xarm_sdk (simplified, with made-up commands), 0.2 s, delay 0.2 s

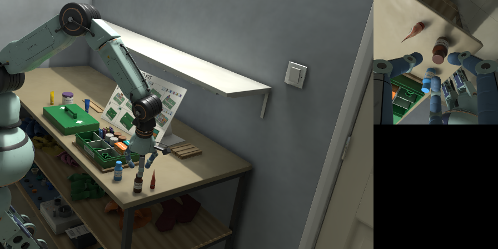R 311 -412 97, 10 17 -98, -99 2 -10, 44, tips 0 -31 146, 26 14 147, -25 14 146. Base. Camera -406 -1406 779, 63 68 -38, 77 -63 14
arm.set_servo_cartesian([311.0, -412.5, 97.5, -174.0, 10.0, -90.1])
arm.set_gripper_position(261)
arm.move_thumb(0.0, -31.2, 146.4)
arm.move_index(25.8, 14.5, 146.6)
arm.move_middle(-24.7, 14.4, 146.3)
base.move(0.0, 0.0, 0.0)

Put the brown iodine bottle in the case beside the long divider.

arm.set_servo_cartesian([310.4, -412.0, 69.2, -174.1, 10.1, -90.1])
arm.set_gripper_position(190)
arm.move_thumb(0.0, -25.3, 145.9)
arm.move_index(20.6, 12.0, 145.5)
arm.move_middle(-20.4, 11.7, 145.4)
base.move(0.0, 0.1, 0.0)
